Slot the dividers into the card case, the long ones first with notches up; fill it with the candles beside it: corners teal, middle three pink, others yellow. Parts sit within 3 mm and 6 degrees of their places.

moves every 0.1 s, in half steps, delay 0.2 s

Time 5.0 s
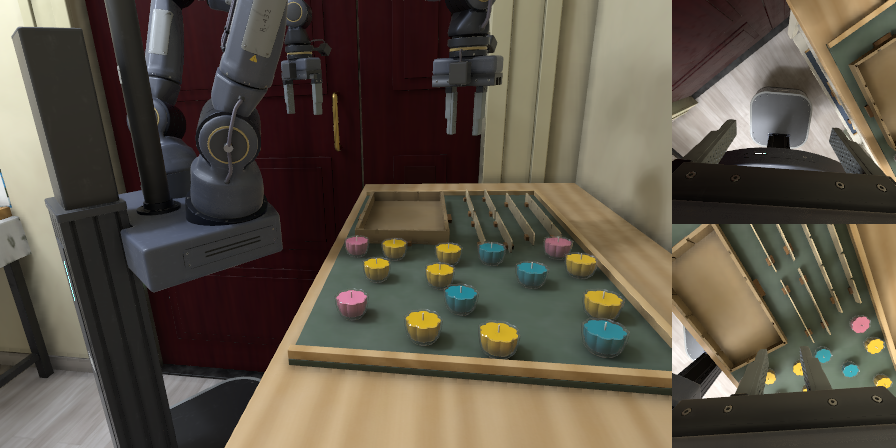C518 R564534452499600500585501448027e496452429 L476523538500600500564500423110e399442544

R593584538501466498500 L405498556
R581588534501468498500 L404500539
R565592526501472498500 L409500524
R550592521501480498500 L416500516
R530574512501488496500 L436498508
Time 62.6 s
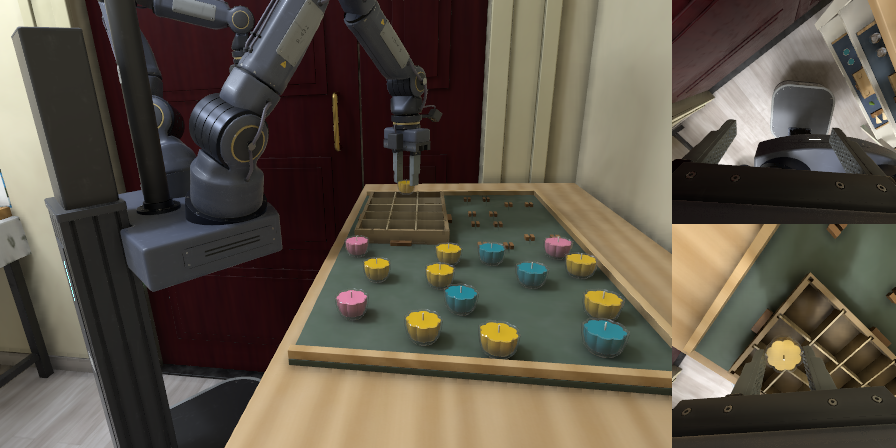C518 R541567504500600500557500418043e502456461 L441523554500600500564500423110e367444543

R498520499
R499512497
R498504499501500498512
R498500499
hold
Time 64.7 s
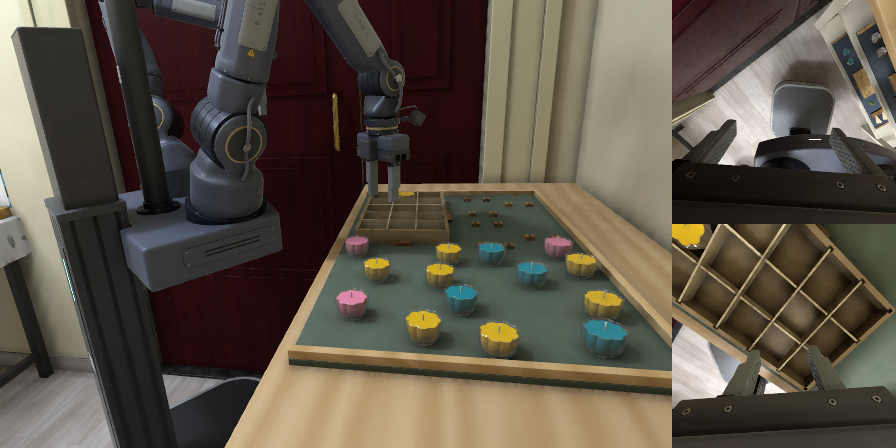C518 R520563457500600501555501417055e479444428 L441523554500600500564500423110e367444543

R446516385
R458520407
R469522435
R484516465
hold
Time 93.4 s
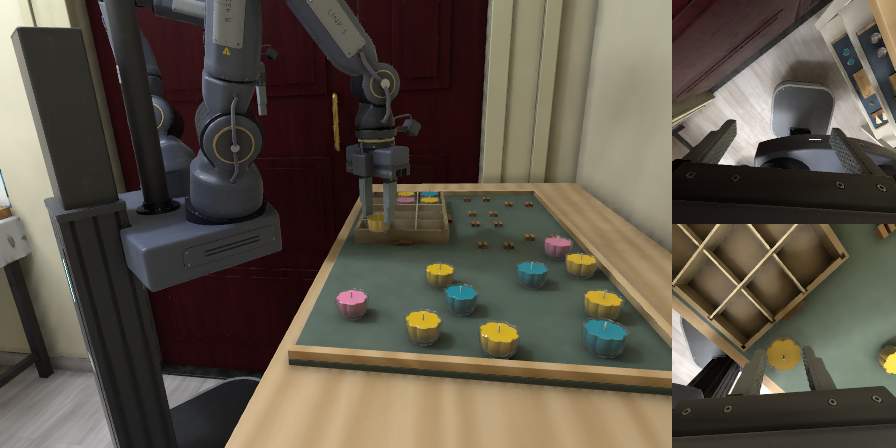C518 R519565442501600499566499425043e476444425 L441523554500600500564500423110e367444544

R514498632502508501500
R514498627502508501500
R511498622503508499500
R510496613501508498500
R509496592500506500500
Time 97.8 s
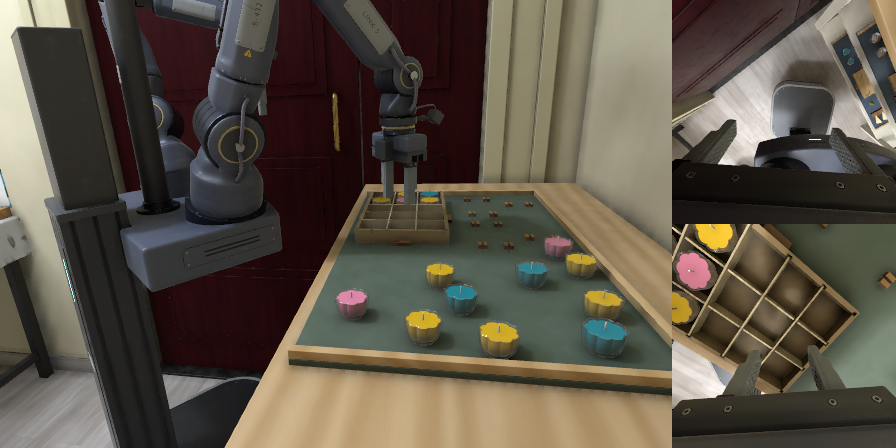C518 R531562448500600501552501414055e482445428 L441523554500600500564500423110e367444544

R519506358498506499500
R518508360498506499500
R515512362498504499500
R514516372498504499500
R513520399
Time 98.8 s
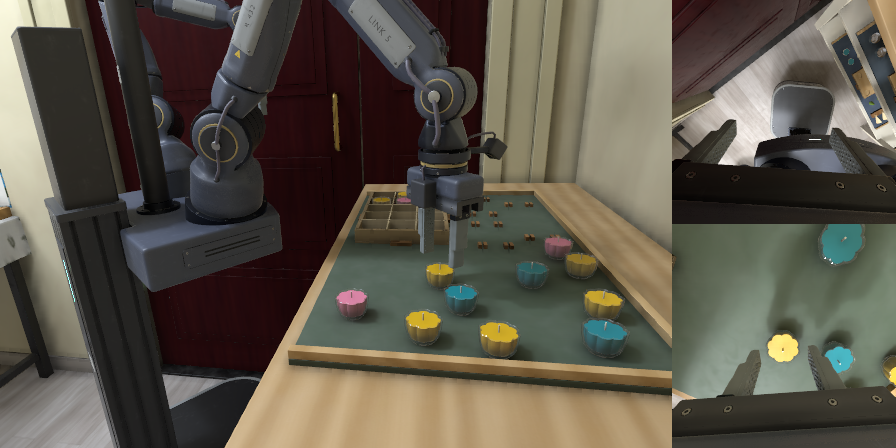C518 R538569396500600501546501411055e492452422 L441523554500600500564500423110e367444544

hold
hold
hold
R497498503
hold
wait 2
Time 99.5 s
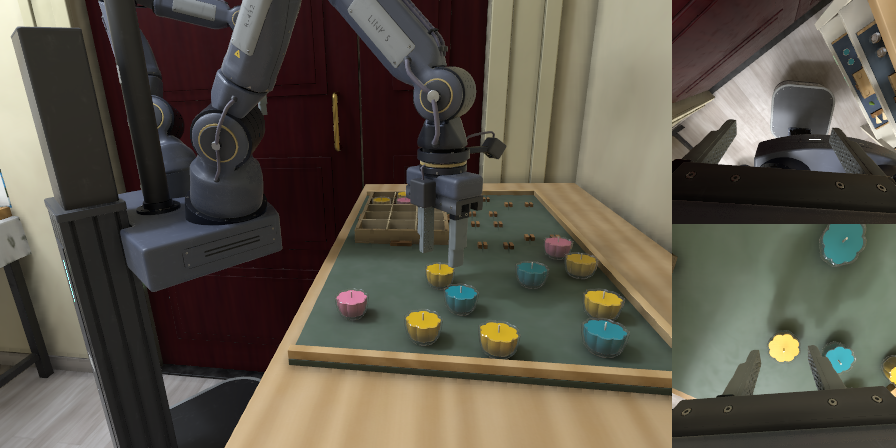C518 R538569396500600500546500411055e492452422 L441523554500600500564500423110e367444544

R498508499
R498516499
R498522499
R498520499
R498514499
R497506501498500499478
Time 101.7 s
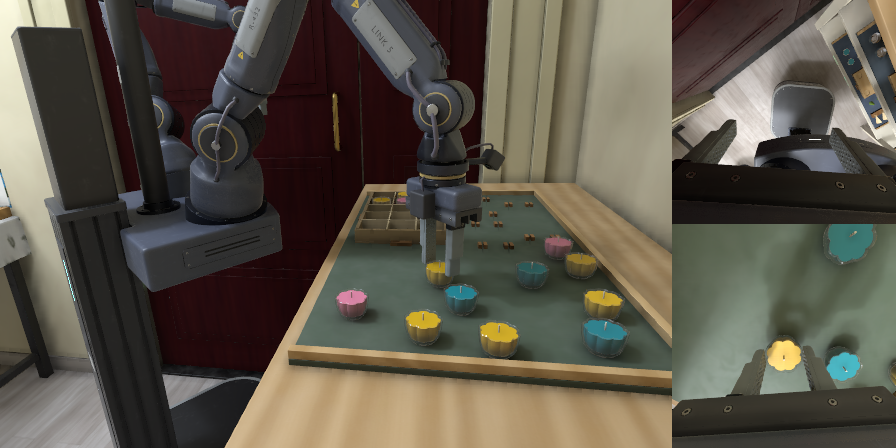C518 R538571396500600499546499411043e493452422 L441523554500600500564500423110e367444544

R510478582502496501500
R513482610500494500500
R516484626500494500500
R518488633500494500500
R517492630503494499500
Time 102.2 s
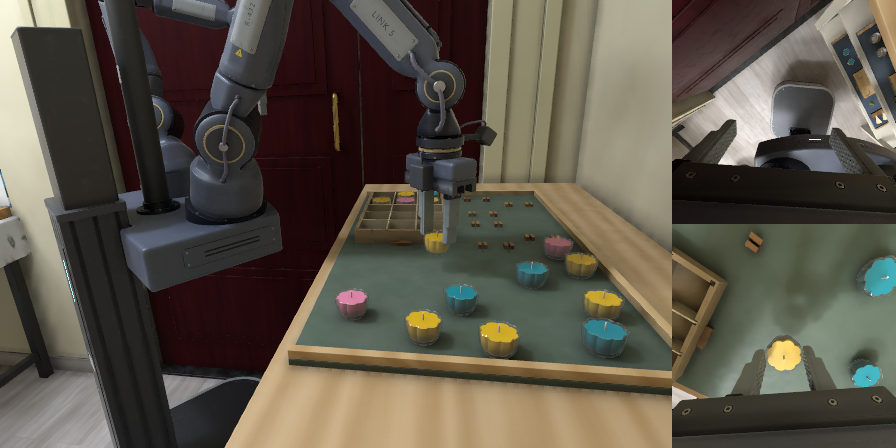C518 R541565418500600500549500413043e489449426 L441523554500600500564500423110e367444544

R517494635503494499500
R517494635502494501500
R517494635500494500500
R516496626500494500500
R516496620501494498500
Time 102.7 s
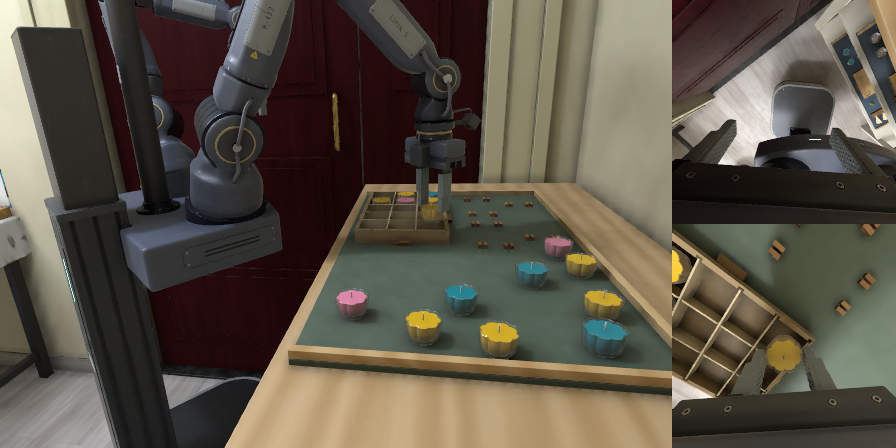C518 R546564452500600500554500416043e494449436 L441523554500600500564500423110e367444544

R513496593
R507496566502496501500
R503496535
hold
R499498497501500498500
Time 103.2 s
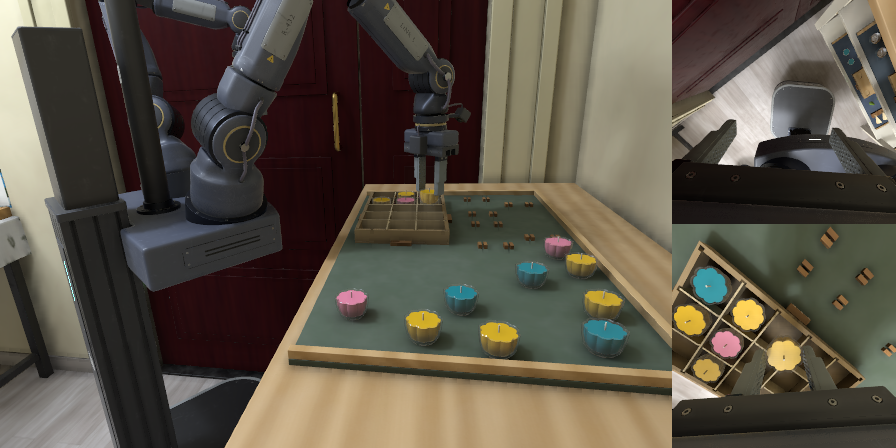C518 R549564474500600500557500418043e499452446 L441523554500600500564500423110e367444543

hold
hold
R500506500
R502516501
R502528501e514512520
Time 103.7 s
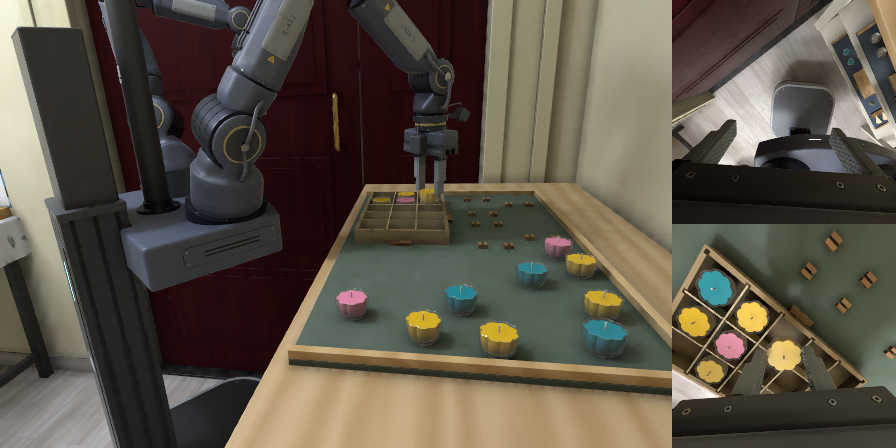C518 R549564474500600500557500418043e499452446 L441523554500600500564500423110e367444543

R498532499
R498530499
R498522499
R498512499
R498504499500500500512
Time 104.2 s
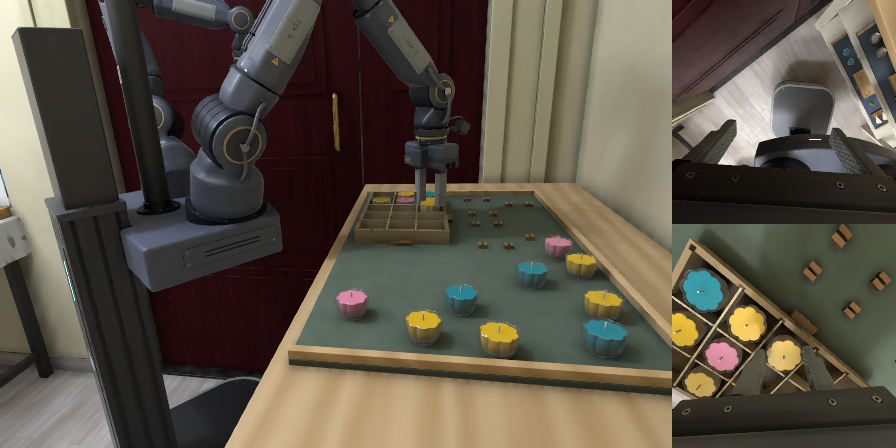C518 R549572474500600500557500418043e502455449 L441523554500600500564500423110e366444543

hold
hold
hold
hold
hold
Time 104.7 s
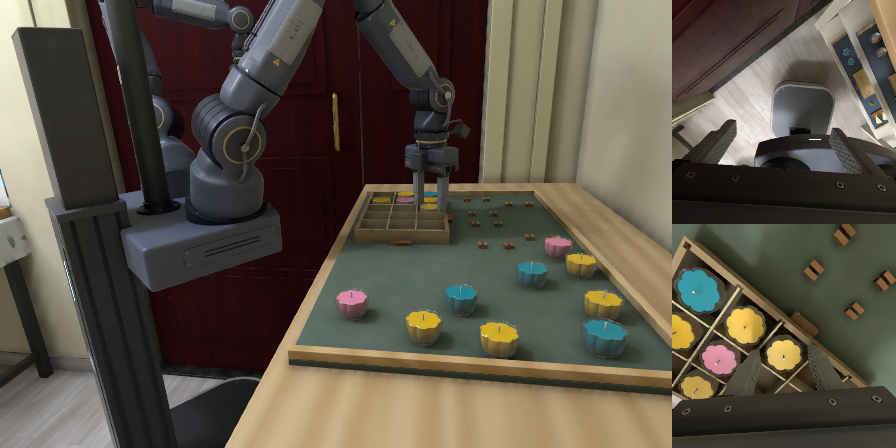C518 R549572474500600500557500418055e503455450 L441523554500600500564500423110e366444543

R498480499
R499460496
R510456484500504500500
R522466465500506500500
R541478442500512500500
R556486422500516500500
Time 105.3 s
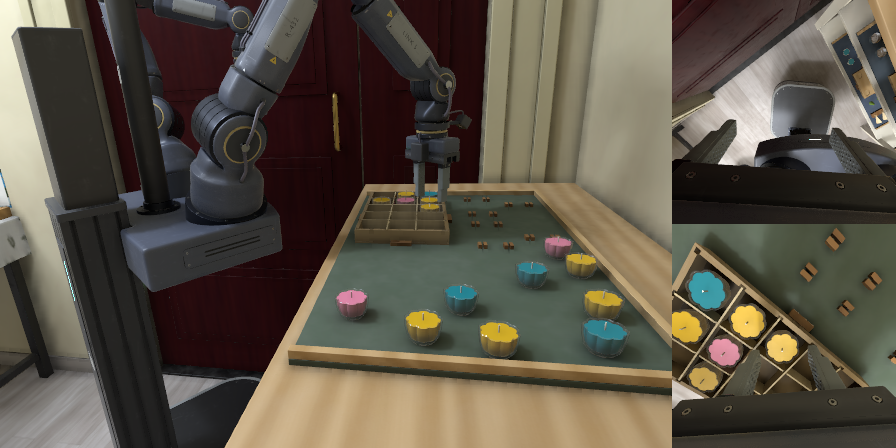C518 R551566472500600500556500417055e500453446 L441523554500600500564500423110e366444543

R566492411500518500500
R571496404500518500500
R572500400500520500500
R571504402500520500500
R572506400498520499500
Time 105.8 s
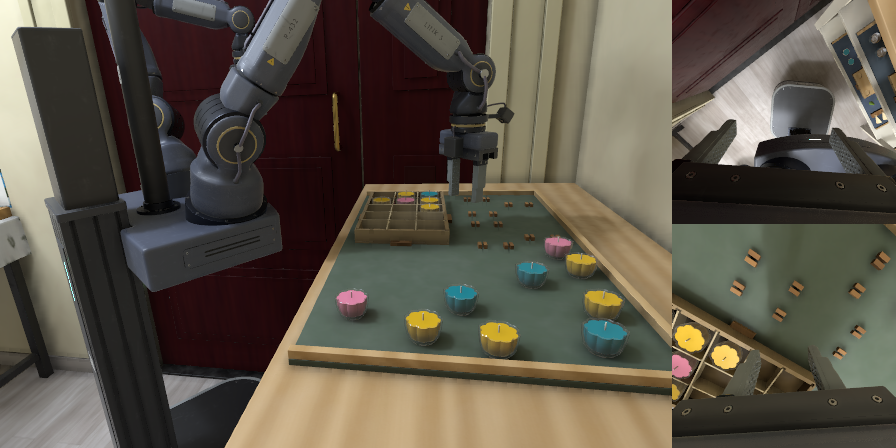C518 R567563451500600500543500410055e506458440 L441523554500600500564500423110e366444543

R571508404498518499500
R568510407499518497500
R564512412501518498500
R548516434501514498500
R532516456500508500500
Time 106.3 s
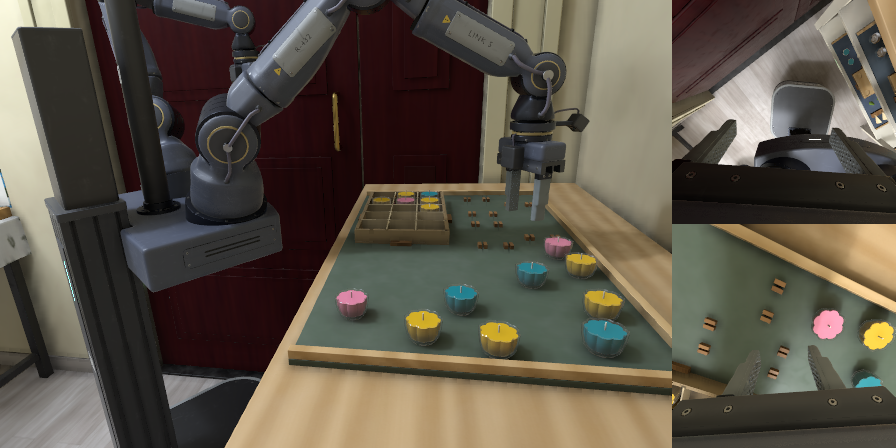C518 R586566426500600500527500404055e518471434 L441523554500600500564500423110e366444543

R514510477498504499500
hold
hold
hold
R498506499
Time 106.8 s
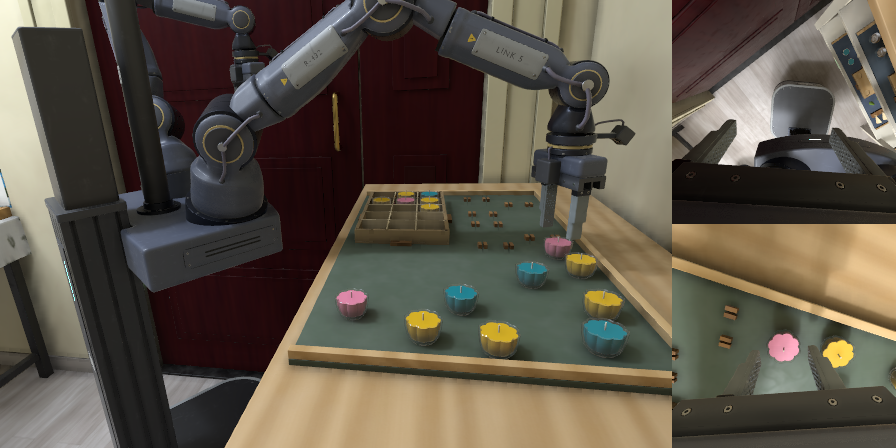C518 R592569418500600500522500402055e522477432 L441523554500600500564500423110e366444543

R498514499
R497520501
R497520501
R497514501
R498506499501500498478
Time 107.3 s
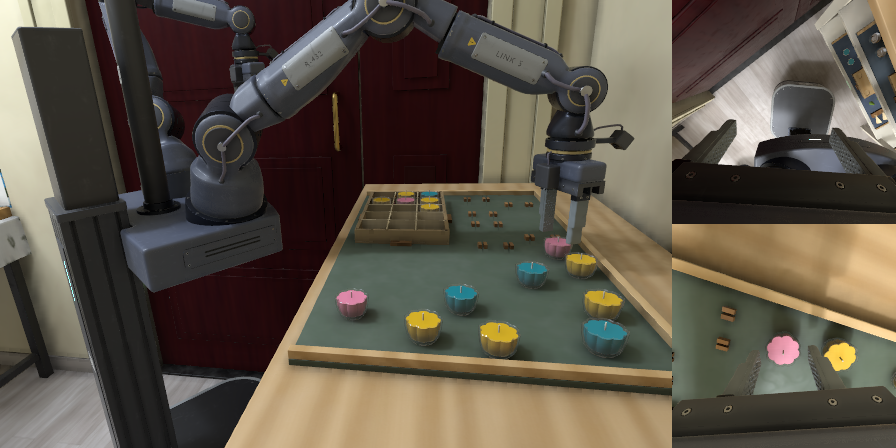C518 R592572418500600500522500402055e523479432 L442523554500600500564500423110e367444543

hold
hold
hold
hold
hold
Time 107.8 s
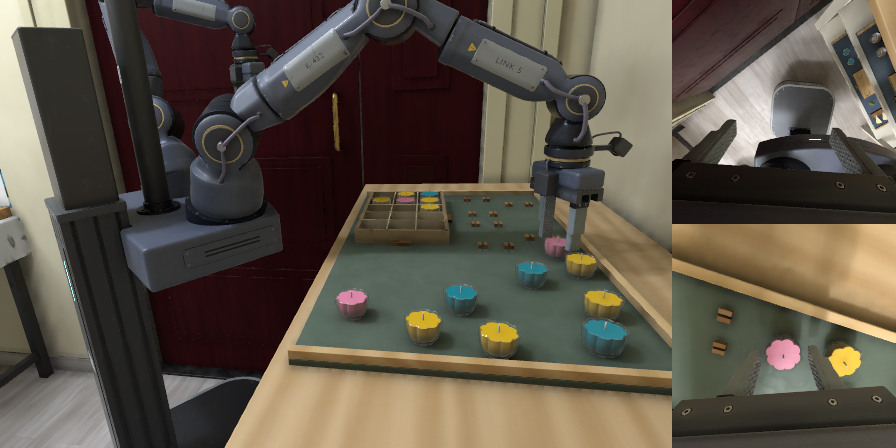C518 R592574418501600500522500402044e523479432 L441523554500600500564500423110e366444543

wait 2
R497484501
R494470504
R482464517500498500500
R462472536500494500500
R439478562500488500500
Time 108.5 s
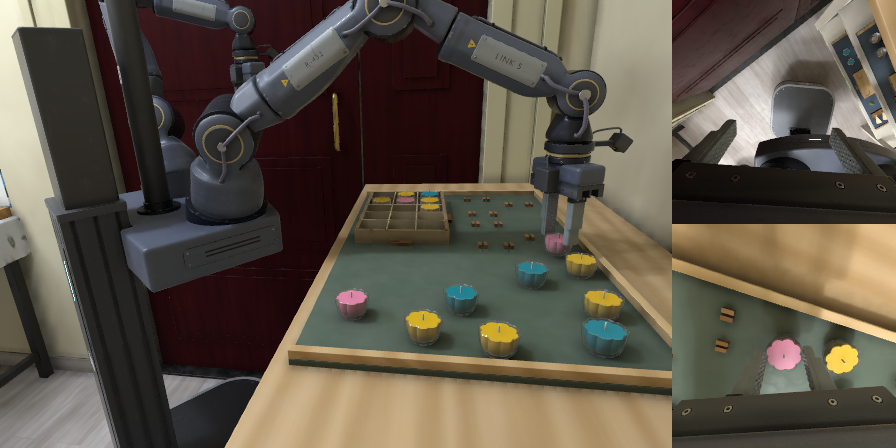C518 R592570418501600500522500402043e521476433 L442523554500600500564500423110e366444543

R419480584499484502500
R408484596499482502500
R403486598502482501500
R403488598502482501500
R403488598500480500500
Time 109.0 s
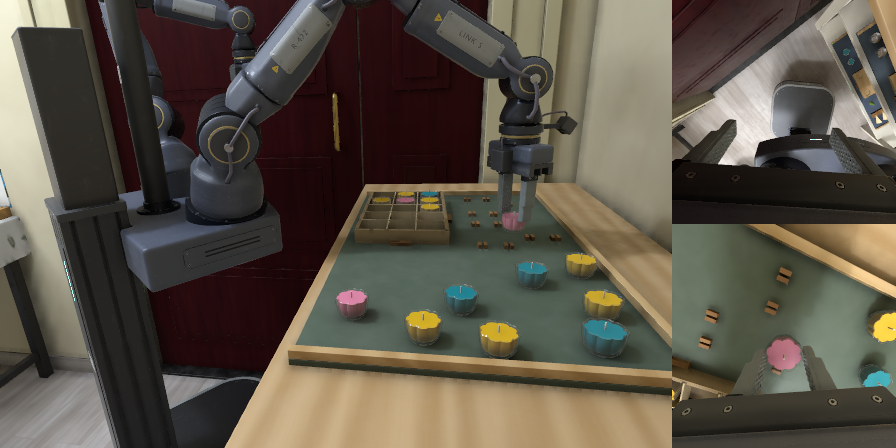C518 R574566437500600500534499406043e508460438 L441523554500600500564500423110e367444543

R403490600499480502500
R403492598499482502500
R406496597501482503500
R412496591502482501500
R429500571502486501500
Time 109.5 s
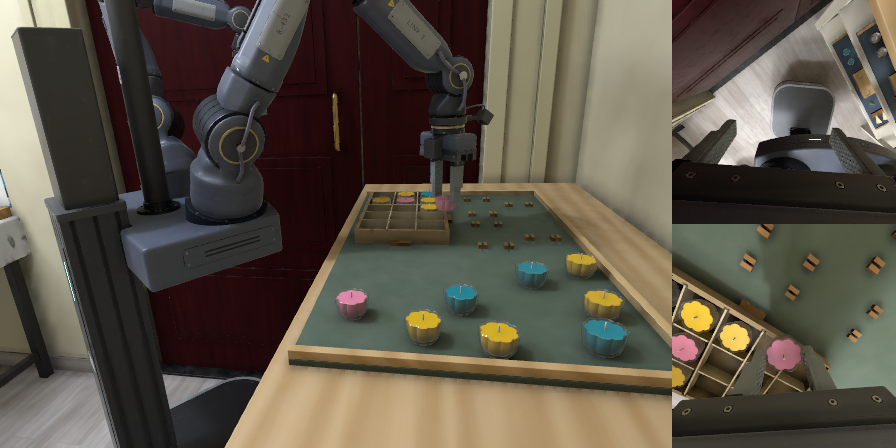C518 R549563463500600499549499413043e495450442 L441523554500600500564500423110e367444543

R449502550500490500500
R473502524
R491500508
hold
hold
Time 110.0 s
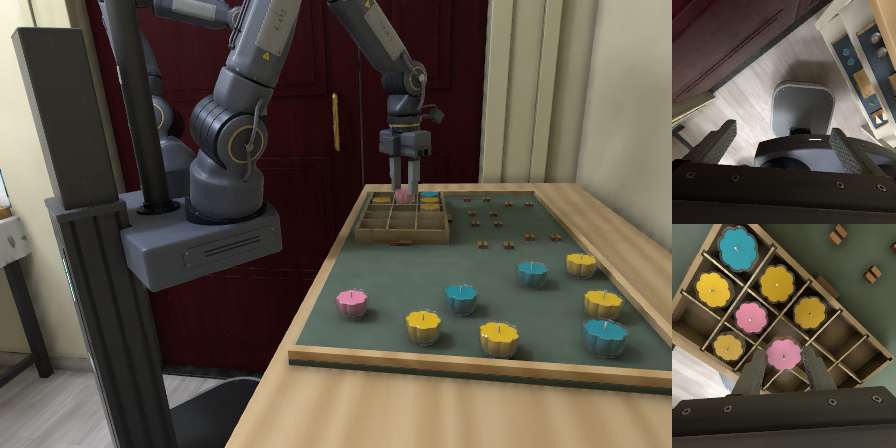C518 R535564477500600500557500418043e492448444 L441523554500600500564500423110e367444543

R498498499
R498500499
R498506499
R498516499
R498526499
R498532499
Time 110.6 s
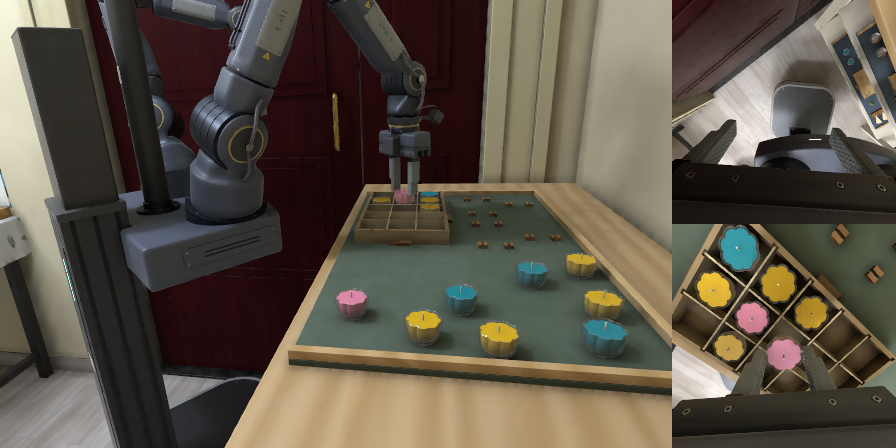C518 R536565477500600500557500418043e493449445 L441523554500600500564500423110e367444543

R498530499
R500522500
R498510499
R498504499501500498512
hold
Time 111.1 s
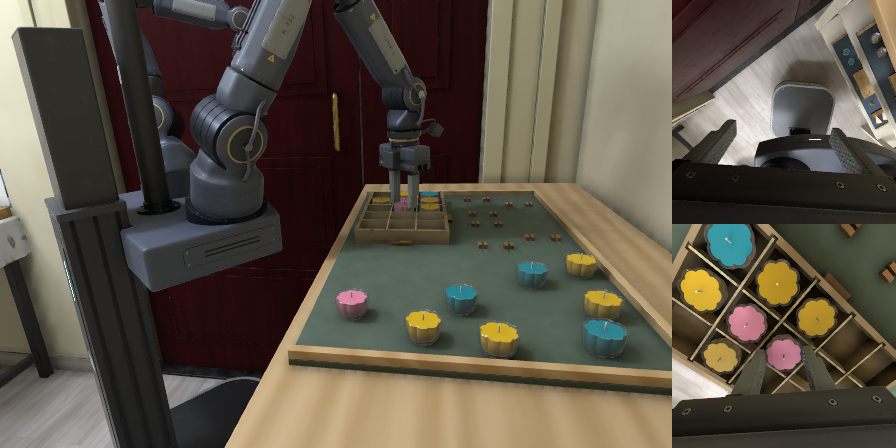C518 R536572477500600500557500418043e497451448 L441523554500600500564500423110e367444543

R498500499500500500500
hold
hold
hold
R498478499
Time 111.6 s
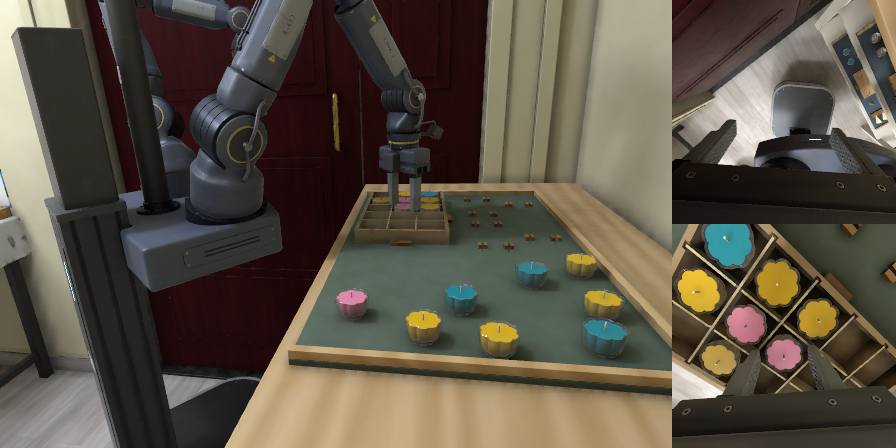C518 R536573477500600500557500418055e497451449 L441523554500600500564500423110e367444543

R499458496
R507456479
R517468457
R530478426
R540482402
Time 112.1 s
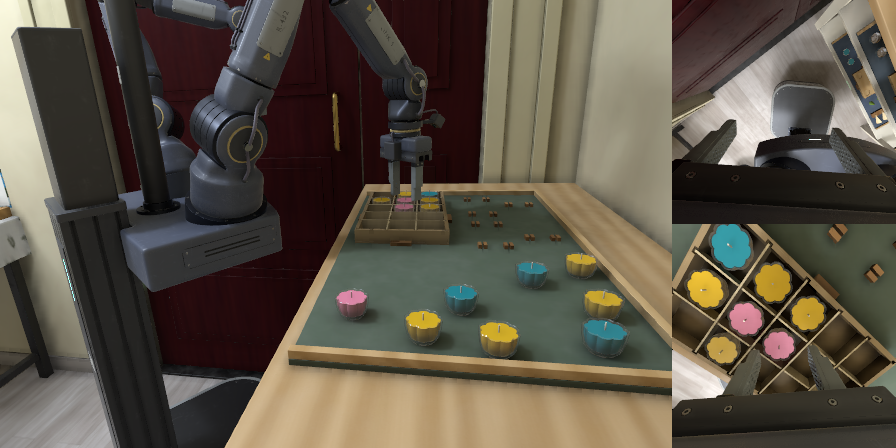C518 R537565473500600500557500418055e493449443 L441523554500600500564500423110e367444543

R546488383
R550494378
R549498380
R549500380
R548502377500498500500
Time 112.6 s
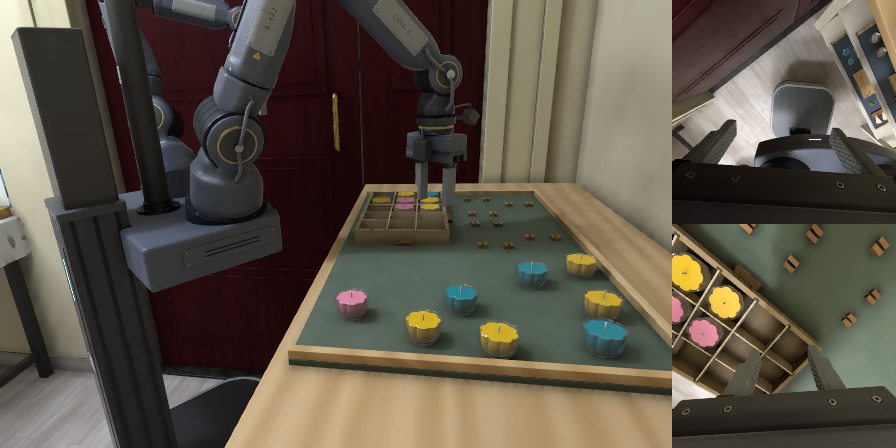C518 R549563445500600500557500418055e494450434 L441523554500600500564500423110e367444543

R548504379
R549508381
R550508378
R546510385
R543512392
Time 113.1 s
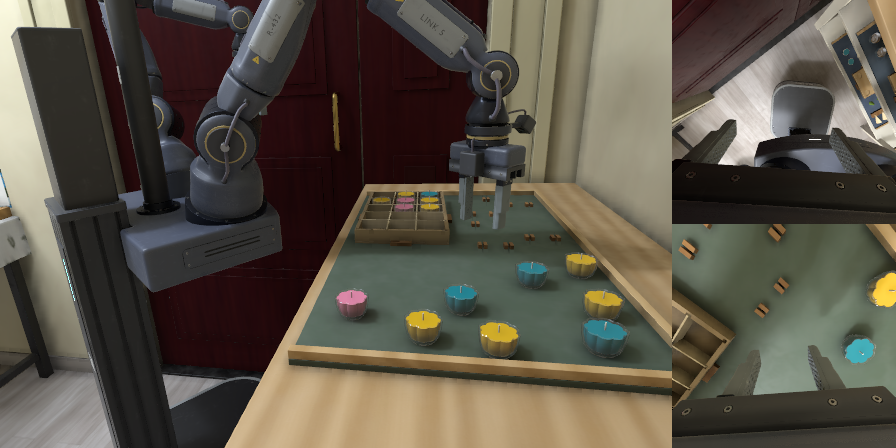C518 R563564413499600501558501418055e503457427 L441523554500600500564500423110e367444543

R533518414
R523520438
R510514470
R503502492
hold
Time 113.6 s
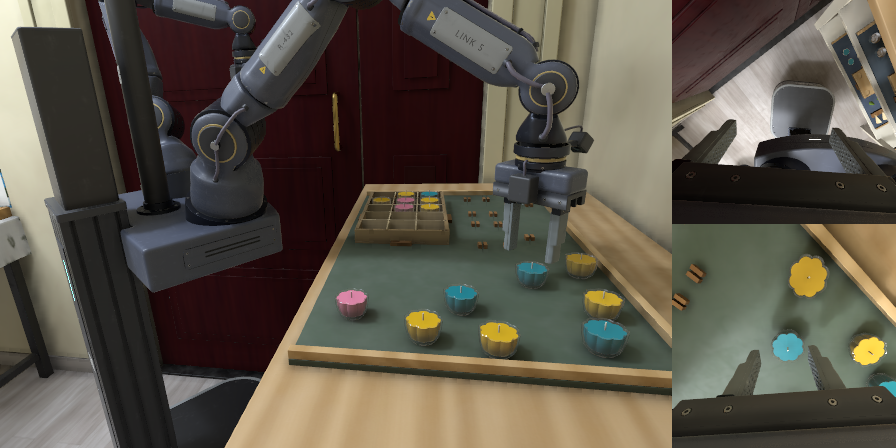C518 R571569394499600501558501418055e511467421 L442523554500600500564500423110e367444543

hold
hold
hold
R498506499
R496514499
R496520499
